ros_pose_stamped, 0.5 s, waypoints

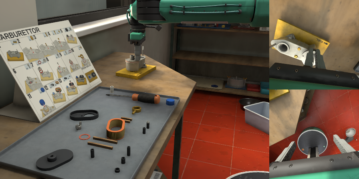R 487 -118 259, 0 0 -100, 0 -100 0, 110. L 698 134 89, 0 0 -100, -40 92 0, 8. Base. Camera -62 1171 404, 56 -75 -34, -80 -60 1
right_pose: {position: {x: 0.4872, y: -0.1177, z: 0.2587}, orientation: {x: 1.000, y: 0.000, z: -0.001, w: 0.000}}
right_gripper: {position: 0.1100}
left_pose: {position: {x: 0.6976, y: 0.1339, z: 0.0892}, orientation: {x: -0.203, y: 0.979, z: 0.000, w: 0.003}}
left_gripper: {position: 0.0078}
base: {forward: 0.0000, left: 0.0000, turn_left: 0.000}

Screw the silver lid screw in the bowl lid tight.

right_pose: {position: {x: 0.4873, y: -0.1177, z: 0.2587}, orientation: {x: 1.000, y: 0.000, z: -0.001, w: 0.001}}
left_pose: {position: {x: 0.6973, y: 0.1338, z: 0.0891}, orientation: {x: 0.209, y: 0.978, z: 0.003, w: 0.004}}
left_gripper: {position: 0.0000}
